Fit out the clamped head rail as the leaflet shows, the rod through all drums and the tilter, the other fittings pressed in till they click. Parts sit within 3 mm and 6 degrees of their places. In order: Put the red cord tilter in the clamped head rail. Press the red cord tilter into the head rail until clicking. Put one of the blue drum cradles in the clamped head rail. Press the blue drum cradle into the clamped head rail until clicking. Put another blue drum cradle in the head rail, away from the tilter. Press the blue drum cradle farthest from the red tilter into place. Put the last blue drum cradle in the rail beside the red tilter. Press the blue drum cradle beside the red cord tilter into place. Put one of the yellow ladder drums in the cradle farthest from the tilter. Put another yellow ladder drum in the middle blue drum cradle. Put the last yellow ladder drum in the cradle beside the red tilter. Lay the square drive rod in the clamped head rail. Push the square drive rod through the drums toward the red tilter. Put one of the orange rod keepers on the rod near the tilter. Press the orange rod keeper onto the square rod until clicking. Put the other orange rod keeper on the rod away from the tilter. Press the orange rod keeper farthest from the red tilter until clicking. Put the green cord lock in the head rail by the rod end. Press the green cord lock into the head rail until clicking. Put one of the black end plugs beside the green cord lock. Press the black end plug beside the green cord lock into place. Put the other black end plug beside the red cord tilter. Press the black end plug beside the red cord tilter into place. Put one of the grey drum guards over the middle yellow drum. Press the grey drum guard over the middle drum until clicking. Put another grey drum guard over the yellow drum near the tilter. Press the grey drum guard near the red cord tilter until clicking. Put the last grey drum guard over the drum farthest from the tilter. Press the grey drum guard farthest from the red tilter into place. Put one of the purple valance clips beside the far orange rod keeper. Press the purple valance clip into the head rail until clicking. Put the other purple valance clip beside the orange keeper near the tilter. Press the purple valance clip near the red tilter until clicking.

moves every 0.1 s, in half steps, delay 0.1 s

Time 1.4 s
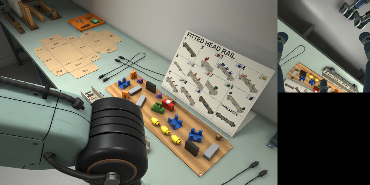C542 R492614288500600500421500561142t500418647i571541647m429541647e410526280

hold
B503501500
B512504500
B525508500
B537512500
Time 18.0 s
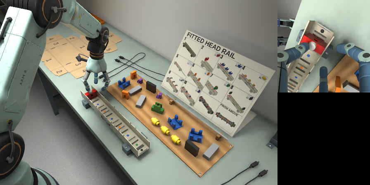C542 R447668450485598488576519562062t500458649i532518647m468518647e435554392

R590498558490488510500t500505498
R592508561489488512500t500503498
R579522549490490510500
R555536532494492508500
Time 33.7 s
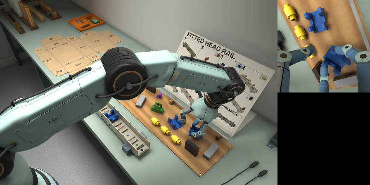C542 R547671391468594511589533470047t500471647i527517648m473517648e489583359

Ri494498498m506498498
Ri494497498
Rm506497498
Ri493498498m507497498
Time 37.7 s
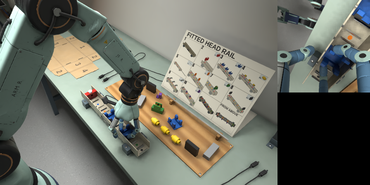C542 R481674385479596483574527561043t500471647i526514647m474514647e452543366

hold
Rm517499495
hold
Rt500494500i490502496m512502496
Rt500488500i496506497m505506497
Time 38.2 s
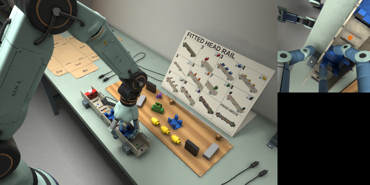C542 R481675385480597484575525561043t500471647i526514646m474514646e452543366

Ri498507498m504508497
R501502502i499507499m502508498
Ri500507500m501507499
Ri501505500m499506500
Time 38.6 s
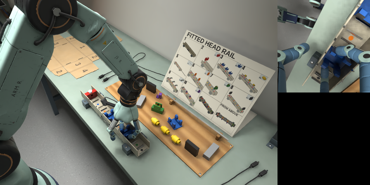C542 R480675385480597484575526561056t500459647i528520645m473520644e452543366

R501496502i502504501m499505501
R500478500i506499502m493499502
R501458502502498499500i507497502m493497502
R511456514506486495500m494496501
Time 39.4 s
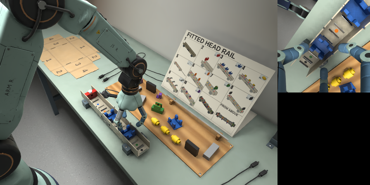C542 R487666394492599491559512580065t500459647i535520647m465520646e447539364

R515550521506486495500
R506554508503496497500
R501546502
R499532498
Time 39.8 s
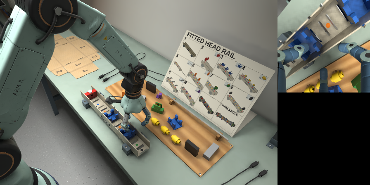C542 R491678398496600494551507586066t500459647i535521647m465520646e452545369

R499522498
R500518500
R500522500
R500526500
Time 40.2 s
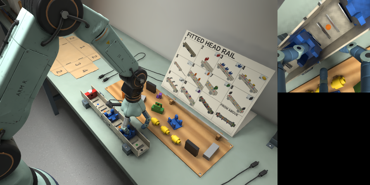C542 R491680398496600493551508586066t500459646i535521647m465520646e454547371

R500532500
R500536500t500500502
R500538500
Rt500500504
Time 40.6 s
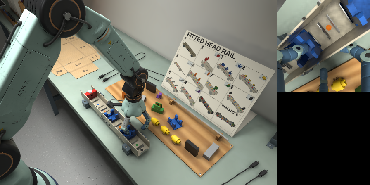C542 R491681398494599490551511585066t500459644i535521647m465520646e455548372

hold
hold
R500514500t500503502i497498500m503498500
R500492500t500501501i495497499m504498500
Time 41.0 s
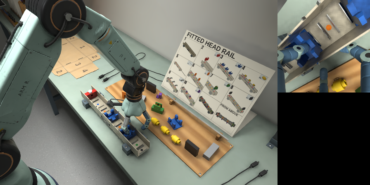C542 R490681398494599489551512585065t500460646i535520647m465520646e455549372

R500472500t500514497i481489494m519489495
R503454500t500526491i469482485m531482486
R514444504506500498500t500499501i504502501m497502501
R533442512506500501500
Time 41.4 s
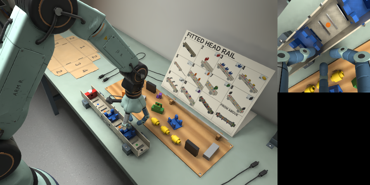C542 R492672398496600495551507586019t500478642i513508639m487508640e450543367

R563460520508502501500
R588482528513502503500
R601496534515504503500
R606502534518504503500
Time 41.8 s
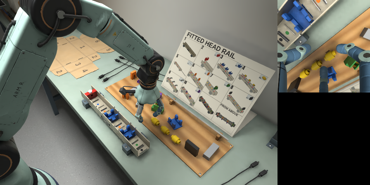C542 R507666404494600502552501585058t500463647i532518646m468518647e454545366

R602508532515504503500
R594516532514502501500
R569530524511502501500
R543538514508502501500
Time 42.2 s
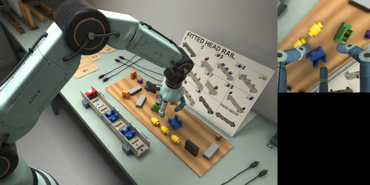C542 R528668411492599513554494584059t500463647i532519646m468519647e468557368

R519528508
hold
R500500500
hold
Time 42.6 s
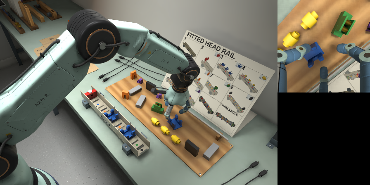C542 R531673413492598515555492583059t500463647i532519646m468519647e473563369

R500502500
R500512500
R500522500
R500526500502502499500
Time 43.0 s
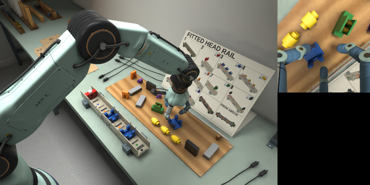C542 R532675413492598515555491583059t500463647i532519646m468519647e473564369

R500524500
R500518500500500500500
R500510500
R500506500
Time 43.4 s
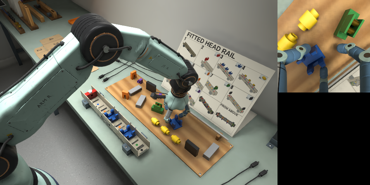C542 R532679413492598516555491583059t500463647i532519646m468519647e474566370

hold
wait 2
Rt500506500i496498500m504497500
hold
Rt500506500i496498500m504497500
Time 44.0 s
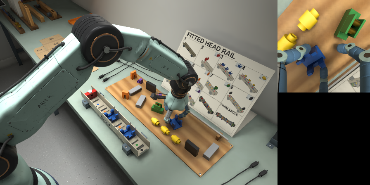C542 R532680413492598516555491583057t500464647i532518646m468518647e475566370

Rt500504500i496498500m504498500
Rt500501500i500499500m501500500
Rt500506498i494496498m507496498
Rt500511496i489493496m513491495
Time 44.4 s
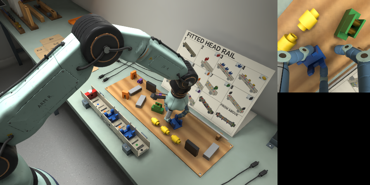C542 R532680413492598516555491583048t500469647i527516646m472517647e475566370

Rt500514495i485492494m517489493
R500498500m515488493
R500494500t500513496i493496498m513486494
R500488500t500511497i499500501m508485496
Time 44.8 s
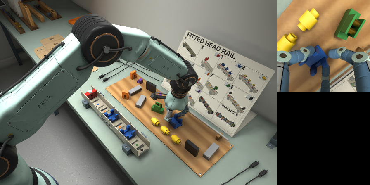C542 R532680413492598516555491583034t500472646i514508641m477519646e474566370

R500478500t500509497i504502502m505486497
R500468500t500507498i507504503m502488498
R500464500t500505499i508504503m501490499
R499474498t500504499i507504503m501492499
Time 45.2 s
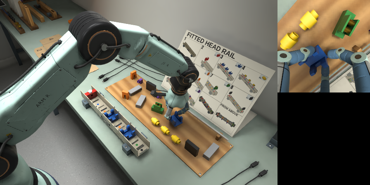C542 R532674413492598516555491583037t500471647i517510643m475518646e473563369

R500488500t500504499i505503502m502494499
Rt500503499i504502501m502495499
R500500500i503502501m502496499
Rm503496499
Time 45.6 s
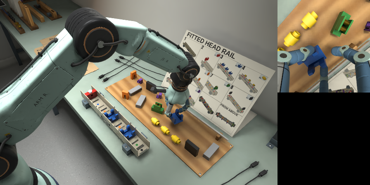C542 R532671413492598516555491583043t500470647i523513645m472517647e472562369

R497486500500504500500t500506498i498499499m507493497
R491462502499510498500t500508498i495497498m509492497
R469448510499518498500m509492496
R438448520499528498500t500508497i496498498m509491496
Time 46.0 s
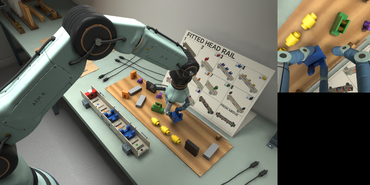C542 R530666413494599516560491580041t500471647i521512645m473517647e467556368

R412462529499540498500t500507498i499499500m507491497
R396482534500550497500t500505498i502501501m505492498
R389496535500556497500m504493498
R389498535503560497500t500504499i503502501m503493499
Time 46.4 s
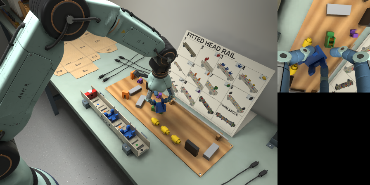C542 R513660418500599516579490560040t500471647i520511644m474517647e456546368

R389500535503562497500t500505499
R390500536506562498500t500506498i499500500m505492498
R390500536509562498500t500507498m507492497
R387500536509560498500
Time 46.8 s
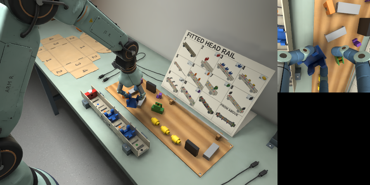C542 R489659426511598517597486519042t500470647i522513645m472516647e441538368

R387500536509556498500t500506498m506493497
R390502536510550500500t500505499i501500500
R405506532510538500500m505494498
R427512521506526501500
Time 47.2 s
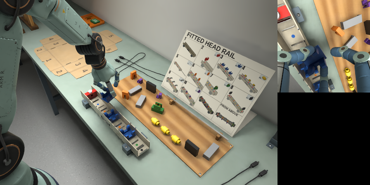C542 R461660435521596517595484474041t500470647i521512645m473516647e428534370

R455512514503516500500m504494498
R482506507i501501500
R497502500501502502500t500505498
Rm504494499
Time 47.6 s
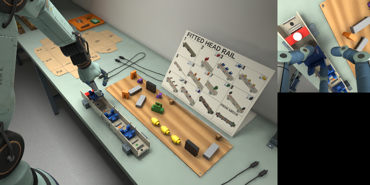C542 R453661437523596517592484464042t500470647i522512645m472516647e426535372

Rt500505498m505493498
Rt500507498i497498499m509491497
Rt500510497i493496498m513489495
R498504501502500499500
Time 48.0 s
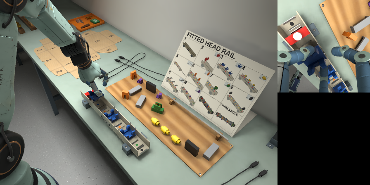C542 R453662437522596517592485464042t500471647i522513645m472516647e426535372

R497510503503500495500i496498498m510489495
R497512503t500507498i501501501m507490497
R497512500t500506499i505502502m504491498
R499510498t500505498i506503502m502493498
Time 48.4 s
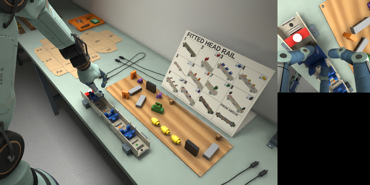C542 R453663437525595519592483464037t500471647i516510643m474517647e425536373

R499510498t500504499i506503502m502494499
R499516498498498504500m502495499
R503524500494498508500m504495499
R508536504489500515500t500505499i499500500m506494498
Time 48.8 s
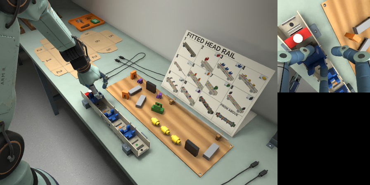C542 R452666437523596518592484464043t500470647i523513646m472517647e426537375

R509544508484500518500t500505498
R505536506489500515500i499499499
R501524502495500509500m505494498
R500512500t500504499i501500500
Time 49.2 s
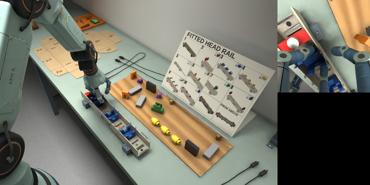C542 R454674438512599509593491465043t500470647i522513646m472517647e431543382

Rt500506498i498499499m508492496
Rt500509498i495497498m511490496
Rt500510497i493496497m511489495
Rt500508498i496498499m509491497
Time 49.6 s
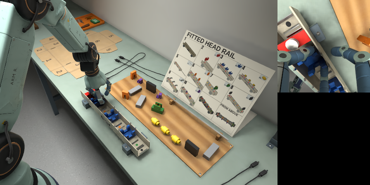C542 R454676438511599508594493466040t500471646i521512644m474517646e432544383

Rt500502499i501501501m503497499
Rt500498500i506503502m499500500
Rt500496500i507504502m497501500
Rt500494500i508504501m495502500
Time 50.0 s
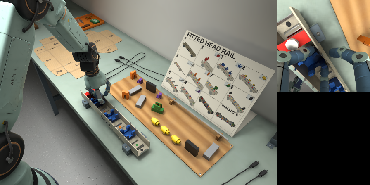C542 R454676438511599508594493466042t500470646i520511644m473518646e432544383

Rt500489500i512507501m490504500
Rt500489500i511507501m492503500
Rt500488500m496501500
Rt500489500i505503501
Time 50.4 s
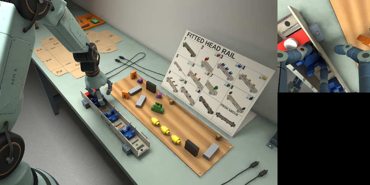C542 R454676438511599508594493466058t500465646i530517646m465521647e432544383

Rt500489501
R495496504t500489501
R495478504t500488501
R497462503497496500500
